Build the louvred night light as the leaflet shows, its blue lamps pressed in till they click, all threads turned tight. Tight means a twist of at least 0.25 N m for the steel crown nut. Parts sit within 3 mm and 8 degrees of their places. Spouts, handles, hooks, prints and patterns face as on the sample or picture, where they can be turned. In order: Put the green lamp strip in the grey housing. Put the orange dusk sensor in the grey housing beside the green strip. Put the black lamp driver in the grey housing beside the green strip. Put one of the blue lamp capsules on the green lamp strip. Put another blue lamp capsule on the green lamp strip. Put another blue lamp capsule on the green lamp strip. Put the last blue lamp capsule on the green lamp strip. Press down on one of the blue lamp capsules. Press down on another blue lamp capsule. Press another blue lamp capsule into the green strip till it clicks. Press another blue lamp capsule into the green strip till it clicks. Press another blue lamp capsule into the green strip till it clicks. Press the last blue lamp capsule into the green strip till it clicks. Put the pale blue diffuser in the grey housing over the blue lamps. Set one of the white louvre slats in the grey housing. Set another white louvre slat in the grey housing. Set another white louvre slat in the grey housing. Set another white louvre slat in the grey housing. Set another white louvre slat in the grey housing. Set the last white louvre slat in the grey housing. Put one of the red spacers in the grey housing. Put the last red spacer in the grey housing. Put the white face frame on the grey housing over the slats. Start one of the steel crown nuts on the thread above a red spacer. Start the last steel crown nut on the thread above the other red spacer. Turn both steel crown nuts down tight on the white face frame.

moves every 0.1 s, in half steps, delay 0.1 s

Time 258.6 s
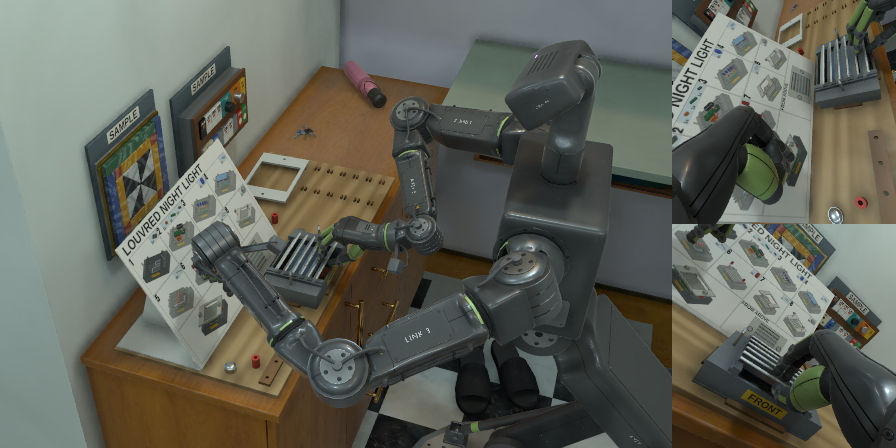C537 R499774583448583518421445525008t515535624i523559625m506559625r490541559l478541553e545723640 L452756537500600501518501402000t521456580i518454624m506456574r490460566l477461560e504730462

R478448543494502483500r500499505e529436547
R458460567491502478500r500500502l500500502
R446482582492500476500i500502500r500500502
R440494591492500476500
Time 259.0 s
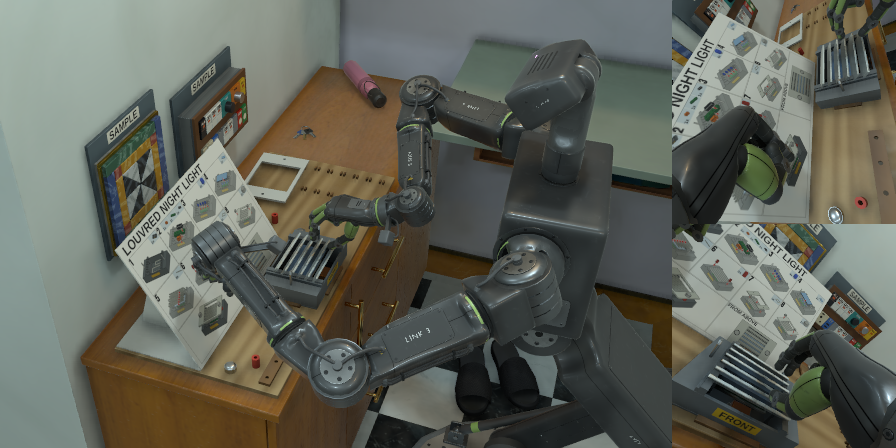C537 R494765593460590515414457528026t515526624i524567625m506568625r490540565l478540558e554711652 L452756536500600501518501402000t521456580i518454624m506456574r490460566l477461560e504730462

R440496591492500476500e549468540 Le499500502
R443500590490500475500e537472527
R442506587489502477500l501499501e525480518
R442516585491502478500e509488505
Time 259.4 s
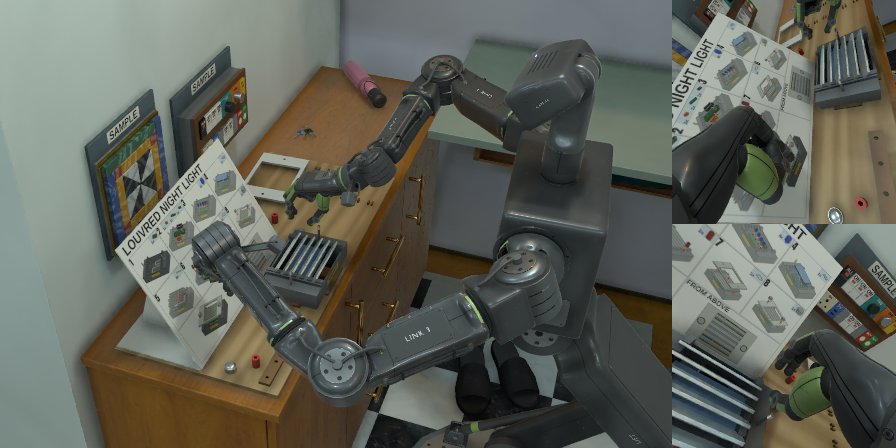C537 R482766613478597508408476531027t515526624i524568625m506568625r490540566l478540559e562705659 L452756537500600501518501402000t521456580i518454624m506456574r490460566l477461560e504730462

R446528582492500476500
R451536574493500478500
R459538564494500481500
R471532544495500485500
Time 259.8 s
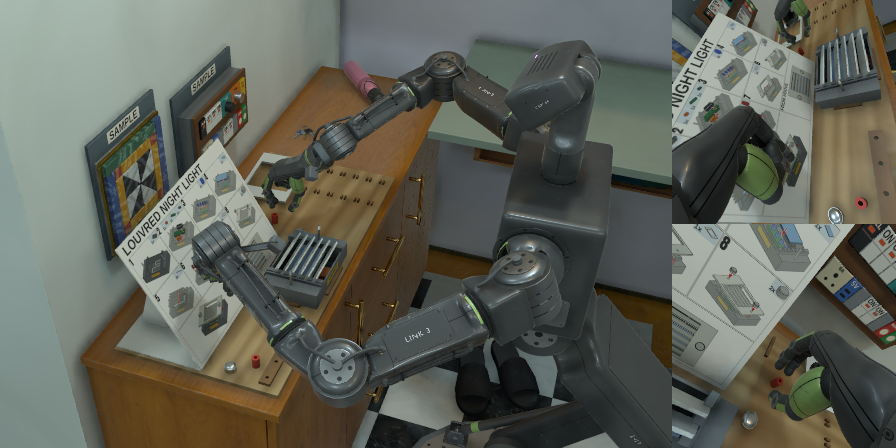C537 R472772628493600503406492533027t515525624i524568625m506568625r490540566l479539560e561705658 L452756537500600501518501402000t521456580i518454624m506456574r490460566l477461560e504730462

R481520529497502490500
R493508512
R500500504500500500500
hold
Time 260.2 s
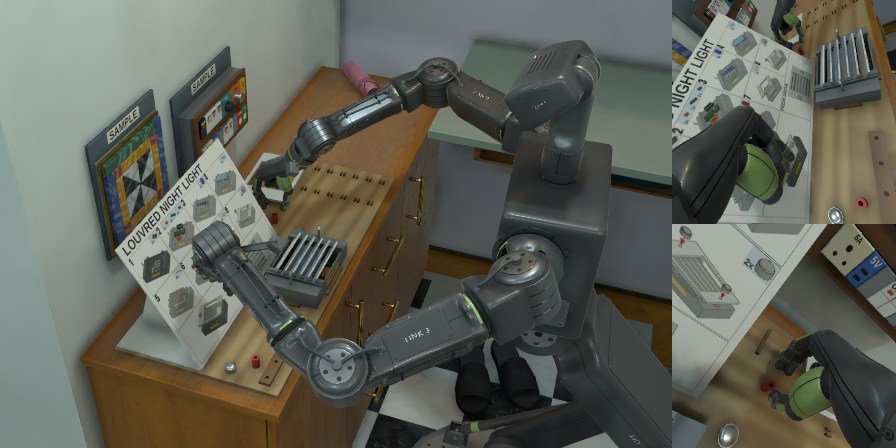C537 R467777635501600500406501533027t515525624i524568625m506568625r490540566l479539560e558707655 L452756537500600501518501402000t521456580i518454624m506456574r490460566l477461560e504730462

hold
R503514499
R503530497
R503536497
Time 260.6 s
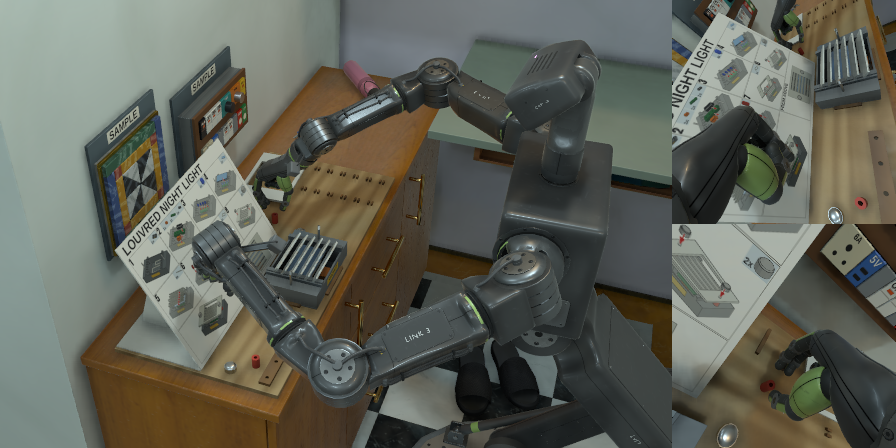C537 R467778635501600500406501533027t515525624i524568625m506568625r490540566l479539560e558708655 L452756537500600501518501402000t521456580i518454624m506456574r490460566l477461560e504730462

R503530499
R503516499e495506496
R503504499e497498497
hold
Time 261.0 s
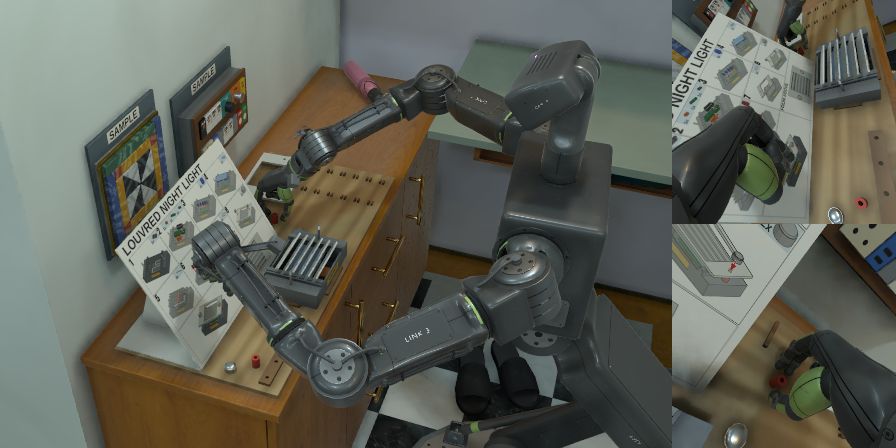C537 R467785635501600500406501533027t515525624i524568625m506568625r490540566l479539560e557711655 L452756537500600501518501402000t521456580i518454624m506456574r490460566l477461560e504730462

Rt500504500i500495500m501496500
hold
Ri500495500m500496500
Rt500503500i500495500m500495500
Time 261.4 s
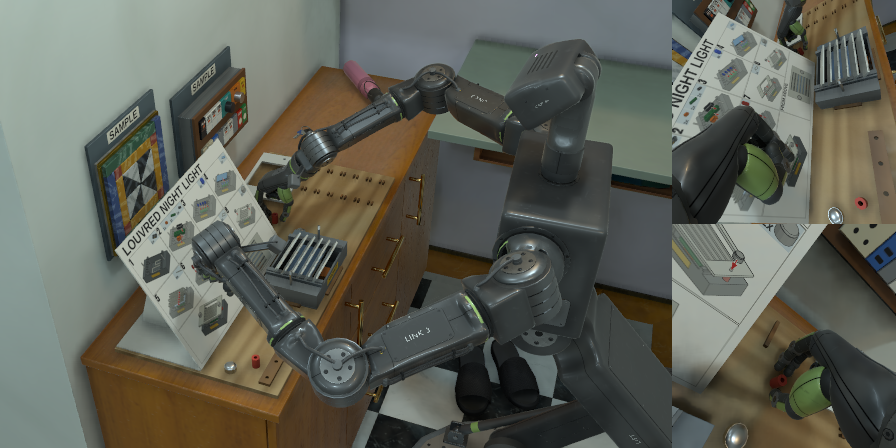C537 R467785635501600500406501533020t515529624i524564625m507565625r490540566l479539560e557711655 L452756537500600501518501402000t521456580i518454624m506456574r490460566l477461560e504730462

Rt500503500i500495500
Ri500495500m500495500
Rt500503500i500495500m500495500
Rt500503500i500495500m500495500
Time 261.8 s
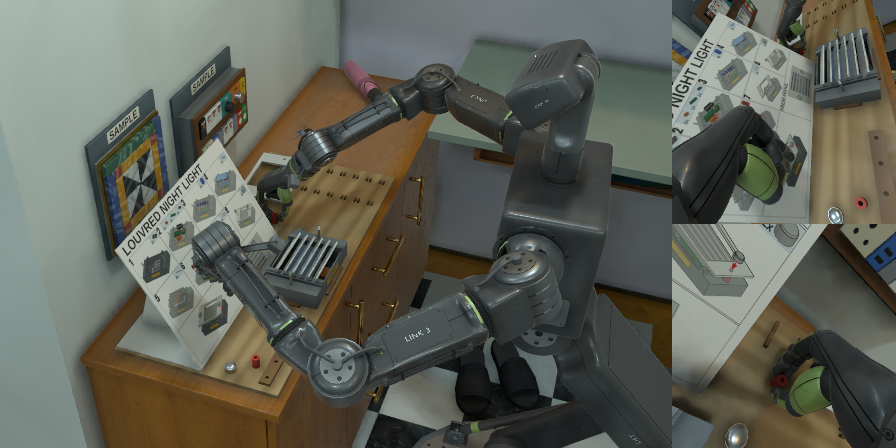C537 R467785635501600500406501533013t515531624i524559625m506560625r490540566l479539560e557711655 L452756537500600501518501402000t521456580i518454624m506456574r490460566l477461560e504730462

Rt500503500i500494500m500495500
Rt500499500i500497500m500499500
Rt501507498i499497498m500497498r500500499l500500499
Rt501514496i498495498m499495497r500500497l501500497
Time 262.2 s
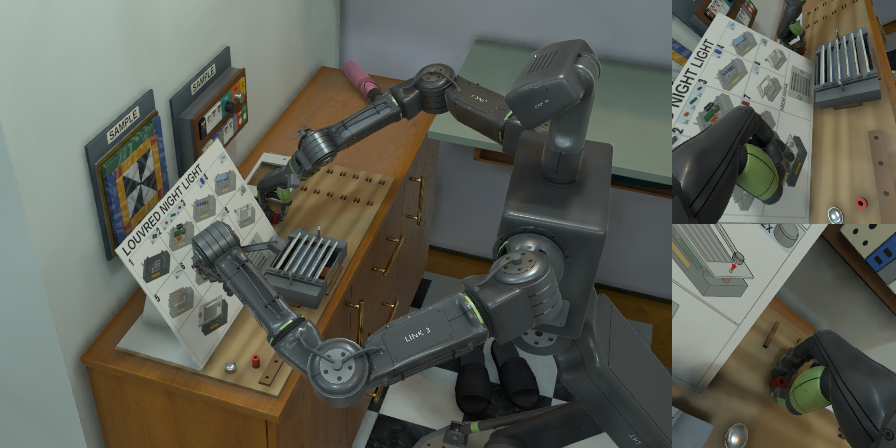C537 R467784635501600500406500533009t515531625i524554626m507557626r490540566l479539560e557711655 L452756537500600501518501402000t521456580i518454624m506456574r490460566l477461560e504730462

R502494501t502516495i498495497m499494496
R502478501t501512496i499496498m499495497r500500497l501501497
R503460499t501511497i499494498m500494498r500500497l501500497
R503456499m500494498
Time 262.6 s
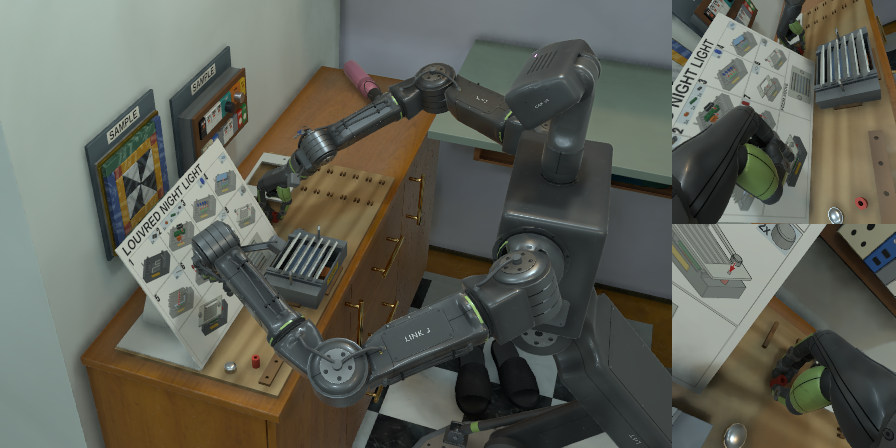C537 R467783635501600500406501533006t515534624i524555625m506556625r490540563l479539557e557710655 L452756537500600501518501402000t521456580i518454624m506456574r490460566l477461560e504730462

R502462501i498493498r500500497l500500498
R502478501
Rt502512496m500493497r500501497l500501498
R503496499l500501498
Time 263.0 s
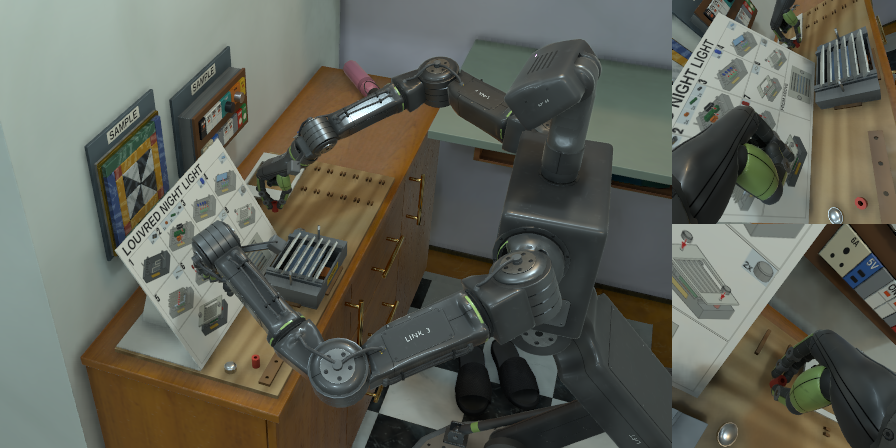C537 R467776635501600500406500533006t514534624i524554626m506556625r490540560l479539554e558707656 L452756537500600501518501402000t521456580i518454624m506456574r490460566l477461560e504730462

Rt503513496i499493497r500501498
R503494497r500501498l500501499
R514486490t502514496l500501499
R529474481m499492496r500501499
